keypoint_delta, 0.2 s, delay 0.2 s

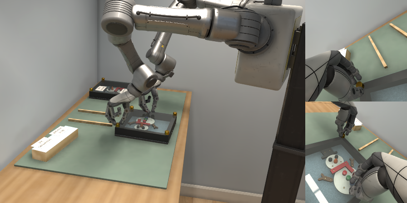R 26 565 1398, 19 97 -16, -96 15 -23, 5, tips 17 40 134, 25 61 135, 7 61 135, -11 43 72. L -111 560 1237, 0 100 1, 100 -1 5, 14, tips 16 -36 134, 25 -68 136, 7 -65 135, -11 -47 60. Base. Camera 635, 2 35 94, 100 -6 0

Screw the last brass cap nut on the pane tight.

R500506501510498502493501497t500500500i500500500m501518506r500500500 L501497503490501532506501464t499505500i501495499m500494500r500503508 B500500500
